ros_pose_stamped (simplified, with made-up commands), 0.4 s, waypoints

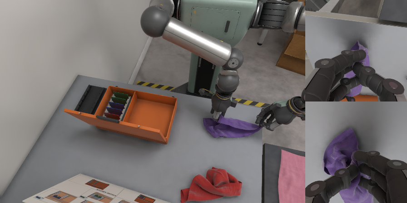R 454 97 77, 0 1 -100, -98 18 0, 0, tips 0 -5 141, 23 6 144, 0 12 147, -23 6 144. L 464 279 100, 1 -36 -93, 100 4 -1, 0, tips 0 4 144, 23 5 144, 0 -10 149, -23 4 144. Base. Camera 959 26 896, -51 -23 -83, -29 95 -9
right_pose: {position: {x: 0.4540, y: 0.0968, z: 0.0767}, orientation: {x: -0.642, y: 0.767, z: 0.003, w: 0.004}}
right_gripper: {position: 0.0000}
right_thumb: {thumb_x: 0.0000, thumb_y: -0.0051, thumb_z: 0.1414}
right_index: {index_x: 0.0230, index_y: 0.0059, index_z: 0.1440}
right_middle: {middle_x: 0.0000, middle_y: 0.0117, middle_z: 0.1465}
right_ring: {ring_x: -0.0230, ring_y: 0.0061, ring_z: 0.1444}
left_pose: {position: {x: 0.4643, y: 0.2792, z: 0.1005}, orientation: {x: 0.679, y: 0.711, z: -0.129, w: 0.129}}
left_gripper: {position: 0.0000}
left_thumb: {thumb_x: 0.0000, thumb_y: 0.0035, thumb_z: 0.1438}
left_index: {index_x: 0.0230, index_y: 0.0048, index_z: 0.1436}
left_middle: {middle_x: 0.0000, middle_y: -0.0098, middle_z: 0.1494}
left_ring: {ring_x: -0.0230, ring_y: 0.0038, ring_z: 0.1435}
base: {forward: 0.0000, left: 0.0000, turn_left: 0.000}

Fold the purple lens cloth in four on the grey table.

right_pose: {position: {x: 0.4566, y: 0.0827, z: 0.1093}, orientation: {x: -0.679, y: 0.734, z: 0.003, w: 0.003}}
right_thumb: {thumb_x: 0.0000, thumb_y: -0.0003, thumb_z: 0.1391}
right_index: {index_x: 0.0230, index_y: 0.0058, index_z: 0.1440}
right_middle: {middle_x: 0.0000, middle_y: 0.0038, middle_z: 0.1436}
right_ring: {ring_x: -0.0230, ring_y: 0.0052, ring_z: 0.1437}
left_pose: {position: {x: 0.4646, y: 0.2766, z: 0.1175}, orientation: {x: 0.685, y: 0.709, z: -0.116, w: 0.117}}
left_thumb: {thumb_x: 0.0000, thumb_y: -0.0072, thumb_z: 0.1383}
left_index: {index_x: 0.0230, index_y: 0.0044, index_z: 0.1436}
left_middle: {middle_x: 0.0000, middle_y: 0.0048, middle_z: 0.1435}
left_ring: {ring_x: -0.0230, ring_y: 0.0032, ring_z: 0.1436}
